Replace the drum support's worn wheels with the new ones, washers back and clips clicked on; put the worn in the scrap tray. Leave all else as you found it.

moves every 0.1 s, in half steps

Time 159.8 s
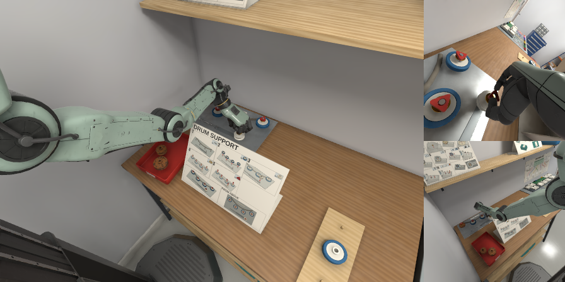C549 R517695431500600500581500441012t523534629i523576631m508553578r487551570e451617372

Rm500500502r500499502
R498500499m500500503
R497502495r500500502
R497506495
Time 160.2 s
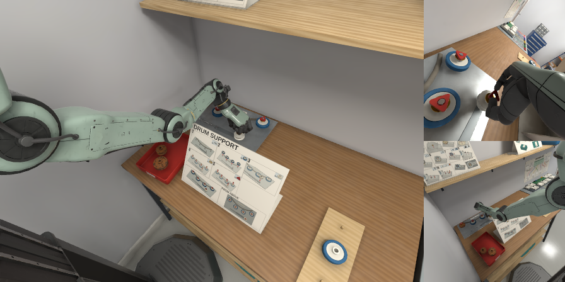C549 R517695431500600500581500442012t523534629i523577631m508553581r487550571e450618371

R500508497
R500510500
R500510500
R500510500
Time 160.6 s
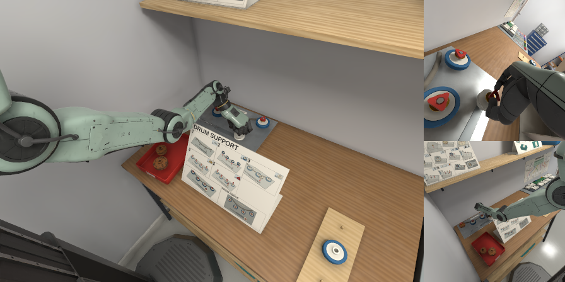C549 R516696431500600500581500441012t522534629i523577631m508553581r487550572e450618371

R500514500
R500514500
Ri501496499
hold
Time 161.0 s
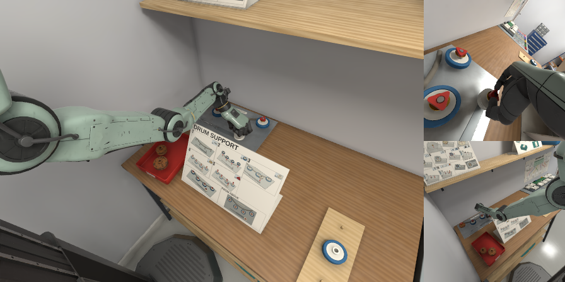C549 R516698431500600500581500442012t522534629i523577631m508553581r487550572e451617372

hold
Ri500497499
Rt500501500i500498500
Rt499500500i500500501
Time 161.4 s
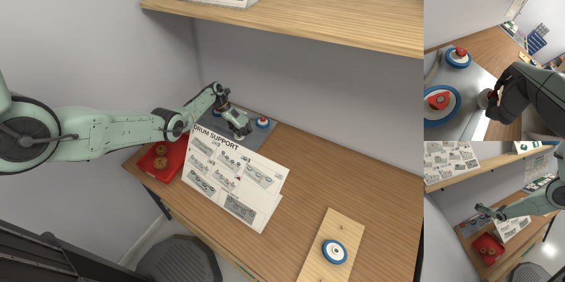C549 R516698431500600500581500442012t523534629i523577631m508553581r487550572e451617372

Rt500499500i500501500
hold
Rt500499500i500501499
Rt500498500i500501500
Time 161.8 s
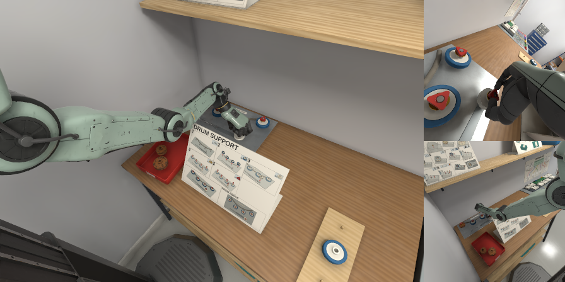C549 R516698431500600500581500442014t523533629i523578631m508553582r487550572e451617372

Rt500497500i500502500
Rt500498500i500502500m500500501r500500501
R500496500t500501500m500499504r500499504
R500488500m500499506r500499505
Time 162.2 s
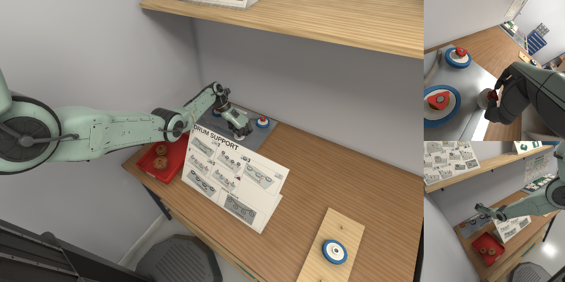C549 R516698431500600500581500442017t523531629i523581631m508553583r487550574e451617372

R499486502m500500505r500499505
R497488503m500500504
R495494503
Rr500500501
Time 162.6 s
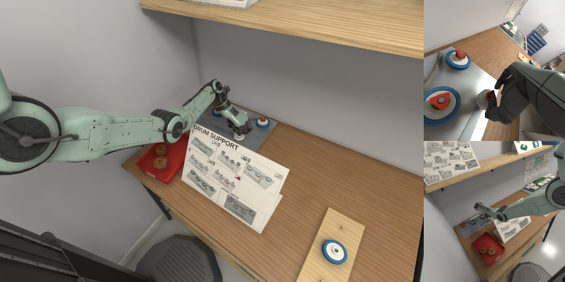C549 R516696431500600500581500442015t523532629i523581631m508552589r487549579e450618371

R500500500
hold
hold
Rt499503500i500496500
Rt499505500i500495500
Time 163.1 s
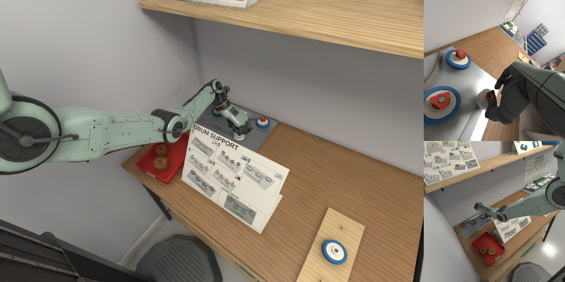C549 R516696431500600500581500442015t523532629i523581631m508552589r487549579e450618371

Ri500495500
Ri500495500
hold
Rt500501500
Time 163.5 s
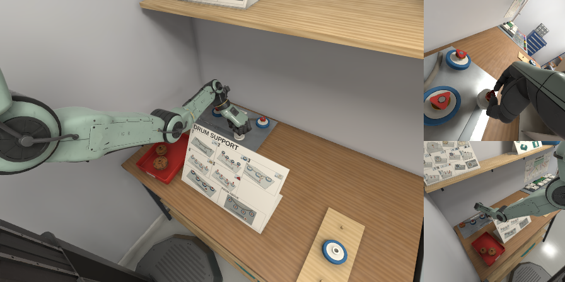C549 R516696431500600500581500442007t522537629i524574631m508552589r487549579e450618371

Rt500502500
Rt500499499i500499499
R500502500t501501498i501497498m500500498r500500499
R500508500t500501500i500501500m499500500r500499500
R500514500t500501500i500499500
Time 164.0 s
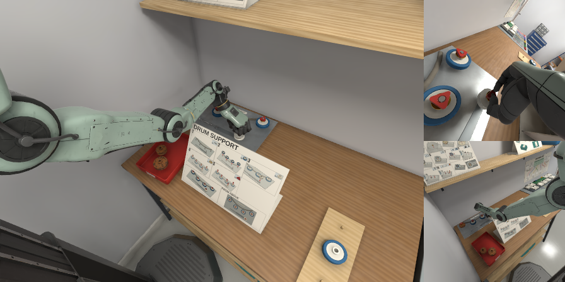C549 R516696431500600500581500442004t522539628i524571630m508552588r487549579e450617372

R500518500t500503499i500497499m500500498r500500497
R498522499t500501501i499502502m500500501r500500501
R498526499499500502500r500500501
R498528499
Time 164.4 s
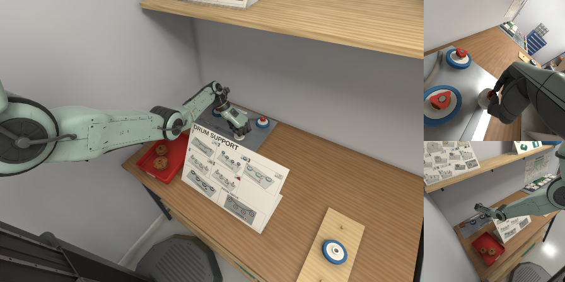C549 R516697431501600501581500441002t522541627i524571628m508552589r487548579e451616373

Rt501498502
Rt501500501i500500501m500501499r500501499
Rt501502500i500498500m500500496r500500496
R498526499i500497501
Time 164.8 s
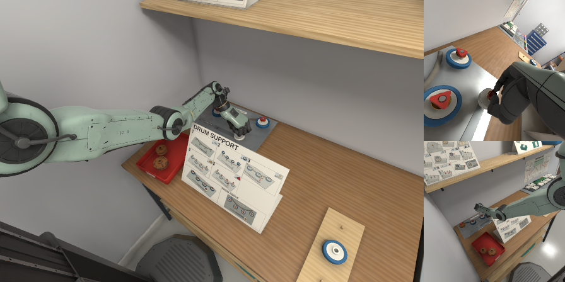C549 R516698431501600501581500441002t521541626i525571627m508552587r487548577e451616373

R498516499t501502501i500499501r500500498
R498500499t501496502i499504502m500500501r500500501
R498492499t500491504i498510503m500500503r500500503
R500490500t500489502i498512503r500500504
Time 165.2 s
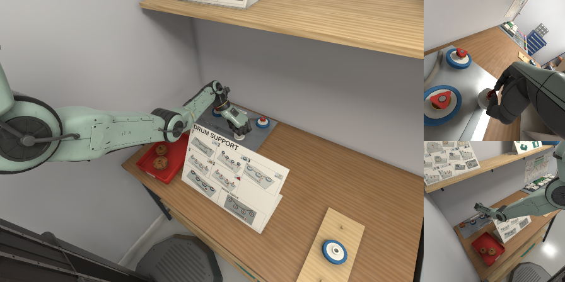C549 R516697431500600500581500441010t522535629i523577630m508552588r487548578e450617372

Ri498510502m500501502
R502498494i499504500
R504504495i500501500
R504514498
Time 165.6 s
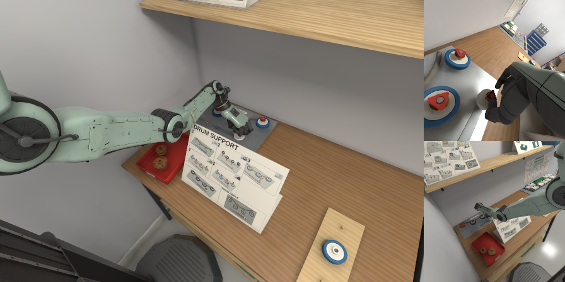C549 R516697431500600500581500442018t522530629i523583631m508553589r487548580e450618371

R500516500
hold
hold
hold
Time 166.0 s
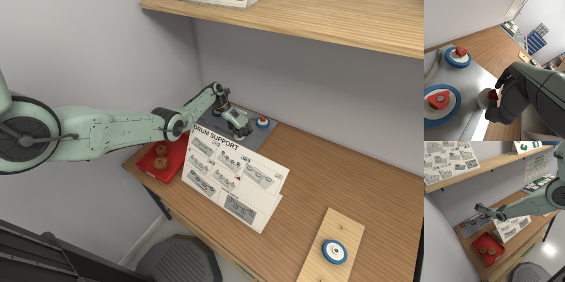C549 R516699431500600500581500441018t522530629i523583631m508553589r487548580e451617372

hold
Rt500503500i500496500
Rt500505500i500495500
Ri501495500
Ri501495500
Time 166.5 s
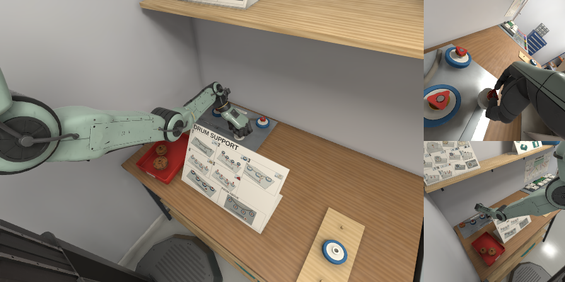C549 R516699431500600500581500442012t522534629i523579631m508553589r487548580e451617372

Rt500497500i501495500
Ri500498500
Rt500501499i500497498m500500499r500500499
Rt501507497i501494496m500500496r500500496
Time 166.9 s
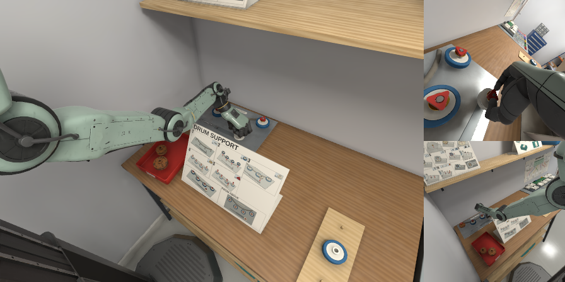C549 R516699430500600500581500441013t522532629i524576631m508553589r487548580e451617372

Rt501511496i502490495
Rm500500496r500500496
R502498501t501511496i502489495m500500496r500500497
R502494501i502488495m500500496r500500497
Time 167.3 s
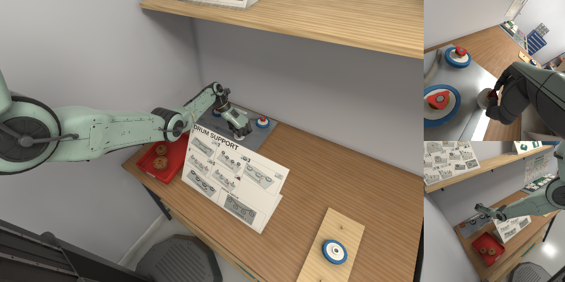C549 R516699430500600500581500441010t522535628i524575630m508553584r487548575e451617372

R502492501m500500496r500500497
R502490501t501512495i502487494m500500496r500501497
R502488501r500501497
Rm500500497r500501497
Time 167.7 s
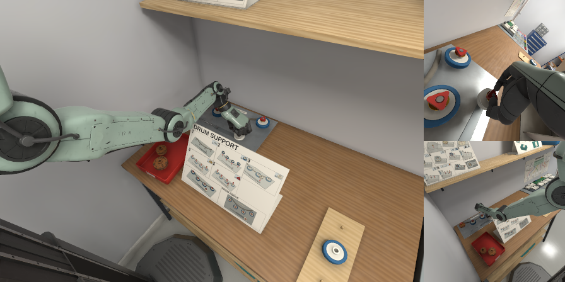C549 R516698430499600500581500441009t522535629i524574631m508553579r487549571e451617371

hold
Rt502513494m500501498r500501498
hold
Rt501507497i501493497
Rt500499500i500499500m500499501r500499501
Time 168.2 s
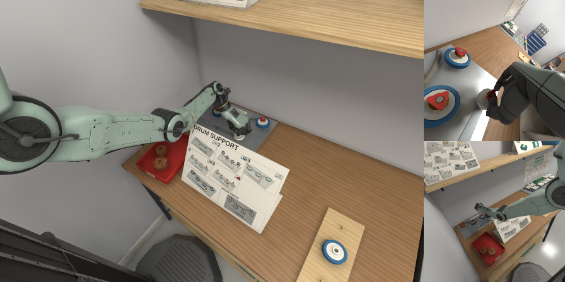C549 R516698430499600499581500441010t522535630i524574631m508554576r487550568e451617372

Ri500501500
Rt500499500
Rt500498500i500502500
R498502499t500497500i499505500m500500504r500500503
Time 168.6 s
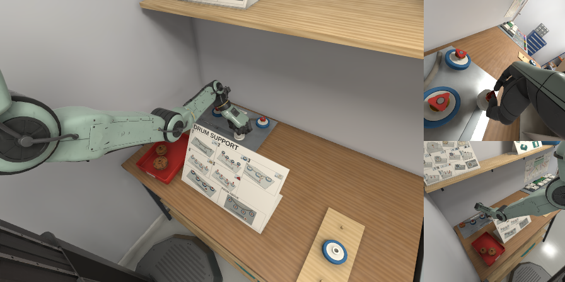C549 R516697431500600500581500441011t522534630i524575631m508553577r487549569e451617372

Rt500494500i499507499m500500507r500499506
Rt500494501i499507499m500500507r500499507
Rt501497499m500500507r500499506
Rm500500505r500500504
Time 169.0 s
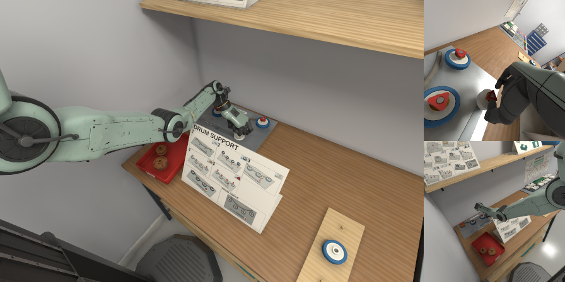C549 R516697431500600500581500441021t522528630i523584631m508553585r487548577e450617371

R500492500m500500504r500500503
R500476500
R500468500
R498468499
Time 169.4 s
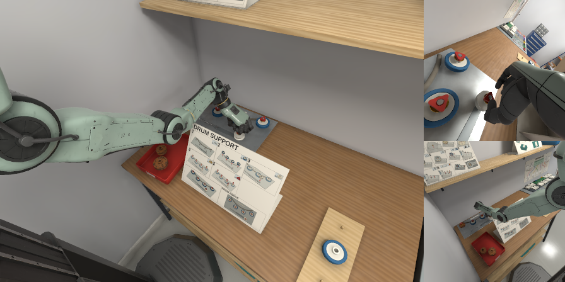C549 R516693431500600500581500442021t523528629i522584631m508553589r487548579e450619370

R500476500
R500490500
hold
hold
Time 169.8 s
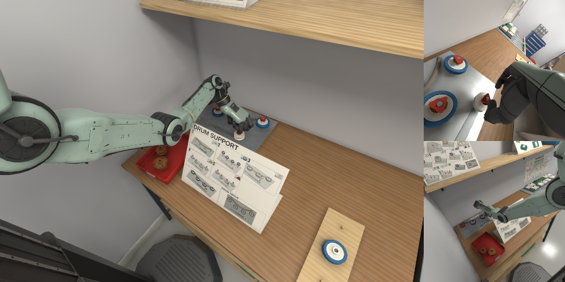C549 R516689431500600500581500441021t523528629i522584631m508553589r487548579e450620370

hold
Rt500500501i500501502m500500501
Rt500494510i500510512m499501514
Rt501481519i503525519m498511537
Rt501468517i503534514m499545553
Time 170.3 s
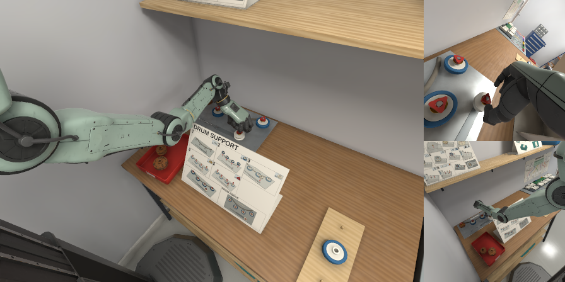C549 R516689431500600500581500441047t523515645i523605648m507558619r487548579e450620370

Rt498467508i506527505m501569542
Rt497479500i506513499m502558519
Rt497491498i505504499m502527501
Rm501509499
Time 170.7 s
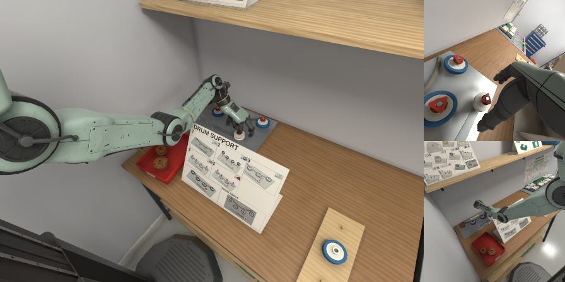C549 R516689431500600500581500441115t520488648i530621650m508622649r487548579e450619370

hold
Rm500503501
hold
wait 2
R496498507500494500500t499508502i500499500m500498500
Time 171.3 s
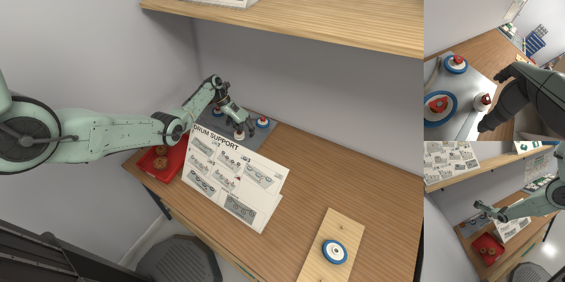C549 R516689431500600500581500442115t520488647i530622650m508626650r487548579e450620370

R488496516500488500500t499511502i500496500m500494500
R478490528500480500500t500513501i500494499m500491500
R471484539500474500500t500512500i501495498m500490500
R467480543500470500500t500510500i501496498m500490500
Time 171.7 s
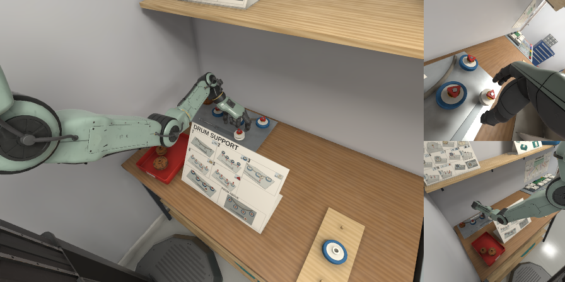C549 R512687436500600500589500454093t520502649i530613651m508617650r487548579e446621370

R466476545500466500500t500509500i500495499m500489500
R466474545500466500500t500510500i500493500m500489500
R468476546500466500500t500510500i500490500m500489500
R466482548502466501500t500509500i500490500m500490500
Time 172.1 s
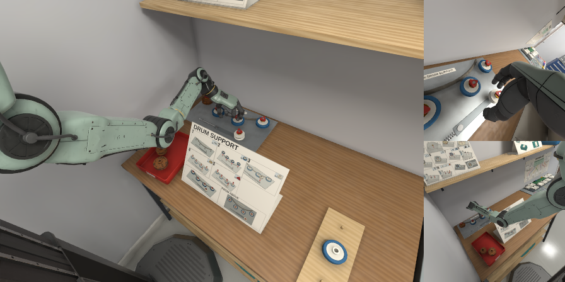C549 R504681448500600499598500482067t519516649i531603650m508601650r487548579e442622370

R465486546502466501500t500509500i500489500m500489500
R463490548503466500500t500508500i500489500m500489500
R466494548503466500500t500507500i500489500m500490500
R466496548500466500500t500502500i500495500m500495500
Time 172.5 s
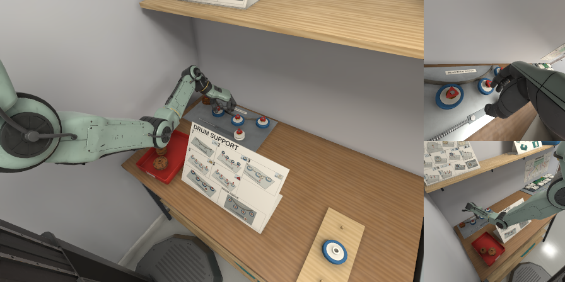C549 R497680457500600500600500505046t519524649i531590650m508589650r487548579e438623370

R465498549500466500500t500502500i500495500m500497500
R465500549502468501500t500503499i500498500m500498500
R463502548502466501500t500501500i500499500m500499500
R465502546503466500500i500499500
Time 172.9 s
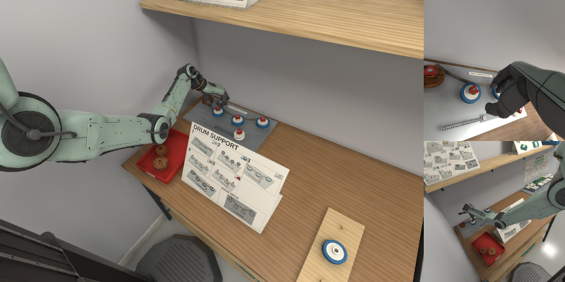C549 R488680470500600499594500534040t519527649i531586650m508586650r487548579e436621373

R465502546503466500500
R465502546502466501500
R465502549502466501500
R465504549502468501500
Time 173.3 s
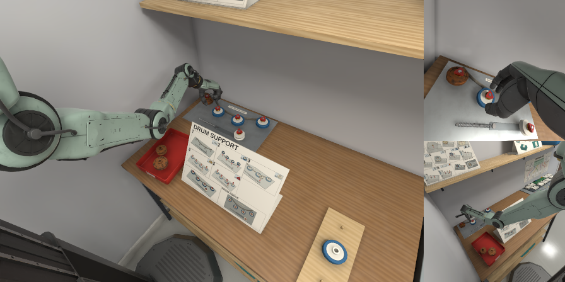C549 R481680479500600499584500554040t519526649i531585650m508586650r487548579e435619376

R465502549502468501500
R466502548502466501500
R466500548502466501500
R467498543502468501500
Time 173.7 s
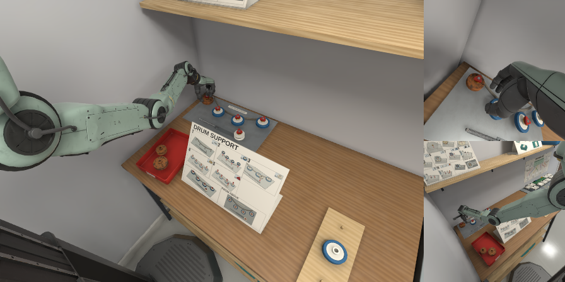C549 R473681490500600499567501574040t519526649i531585650m508586650r487548579e435612382

R470496540503472500500
R478498528503480500500
R487498518502486501500
R495500509
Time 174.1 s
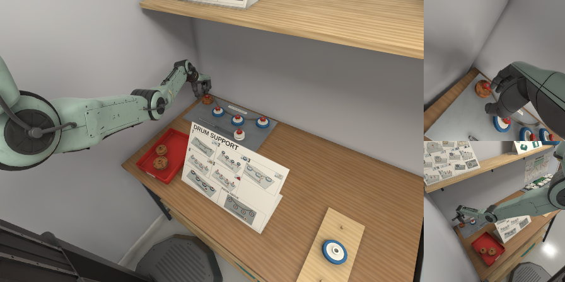C549 R468680497500600499553500585040t519526649i531585650m508586650r487548579e436606386

R500498503
hold
hold
hold
hold
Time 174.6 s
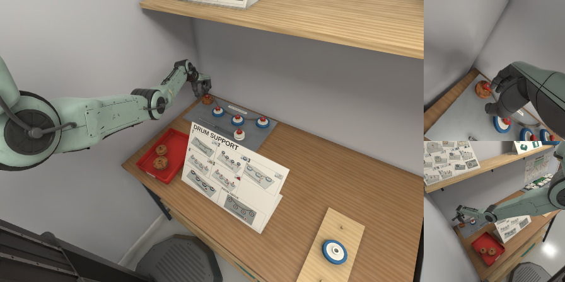C549 R468680497500600500553500585040t519526649i531585650m508586650r487548579e436606387

Re498510499
R500498500e500518497
Re500522497
Re500524497
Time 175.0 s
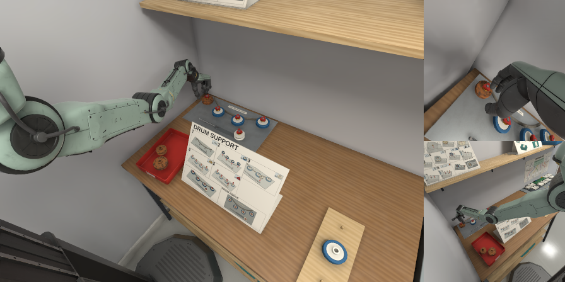C549 R468680497500600500553500585040t519526649i531585650m508586650r487548579e436609386

Re500526497
Re500530497
Re500532497
Re498534499
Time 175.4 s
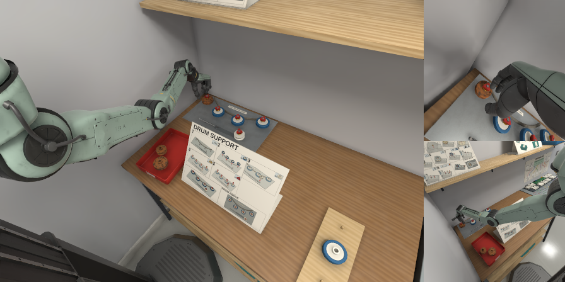C549 R468680497500600500553500585040t519526649i531585650m508586650r487548579e435616385

Re500536500
Re500536500
Re500536503
Re500536503
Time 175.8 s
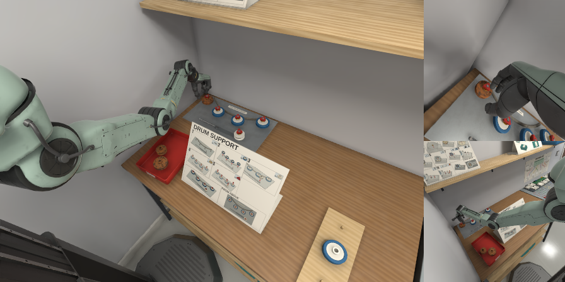C549 R468680497500600500553500585040t519526649i531585650m508586650r487548579e435624385

Re502536504
Re502534504
Re500532506
Re500530506
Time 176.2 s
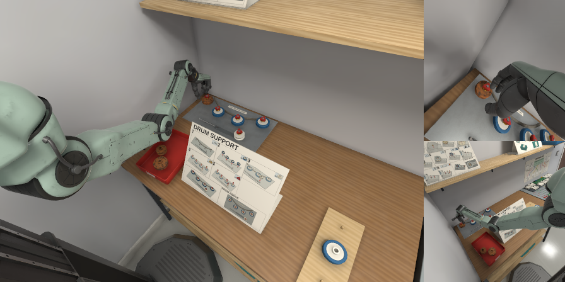C549 R468680497500600500553500585040t519526649i531585650m508586650r487548579e436632385

Re502530507
Re502530507
Re502530507
Re502528507
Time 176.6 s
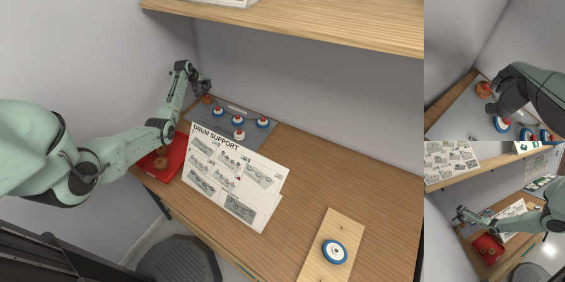C549 R468680497500600500553500585040t519526649i531585650m508586650r487548579e436639387

Re502526507
Re502524507
Re502524507
Re502524510
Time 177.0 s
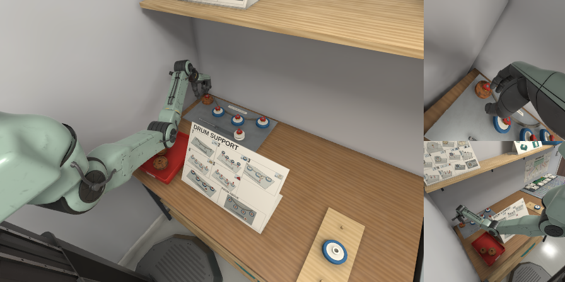C549 R468680497500600500553500585040t519526649i531585650m508586650r487548579e436645388

Re502524510
Re502524510
Re502524510
Re502524510
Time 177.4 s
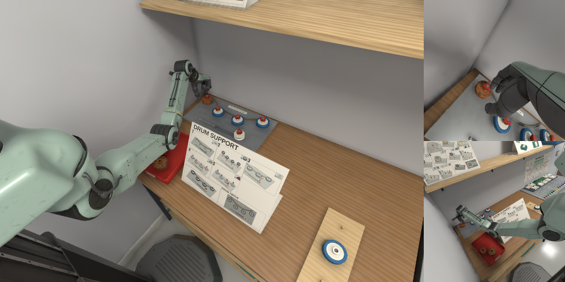C549 R468680497500600500553500585040t519526649i531585650m508586650r487548579e437651390

R500500500e502520510
Re502516507
Re502512507
Re500510506
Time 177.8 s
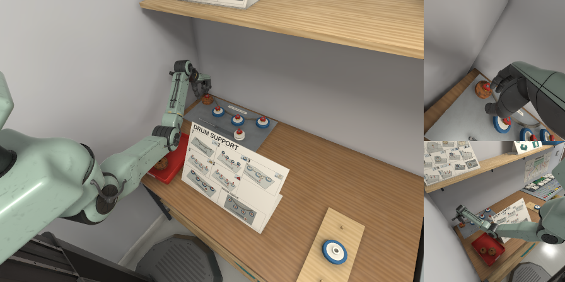C549 R468680497500600500553500585040t519526649i531585650m508586650r487548579e437655391

Re502508504
R500502500
Re500504503
hold
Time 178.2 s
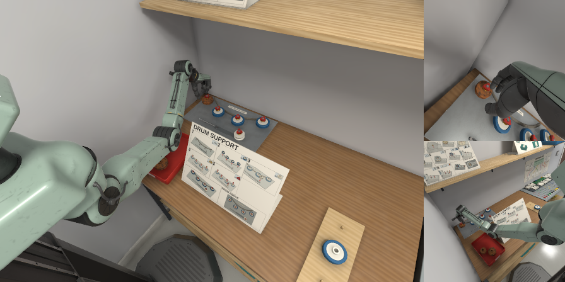C549 R468680497500600500553500585040t519526649i531585650m508586650r487548579e437656392

hold
hold
hold
R509502508500502500500
R518502519500504500500
